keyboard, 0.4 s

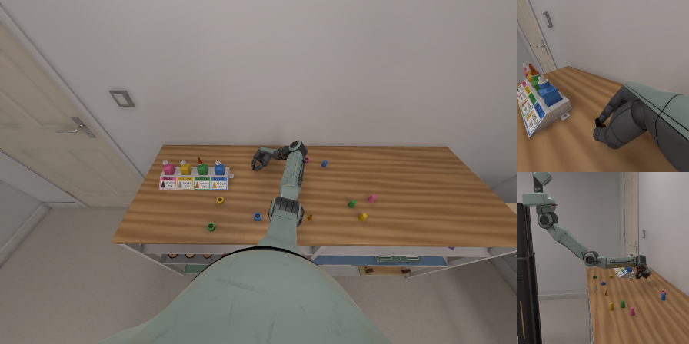R -17 713 631, -59 76 -28, -43 0 90, 4, tips 20 39 148, 22 70 150, 9 54 77, -13 52 68. Base. Head 5 50. Camera 758, 0 77 64, 100 0 0

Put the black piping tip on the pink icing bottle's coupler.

> d1 f4 w1 k3 e1 j7 x4 thumb 0 6 -2 index 1 -6 -2
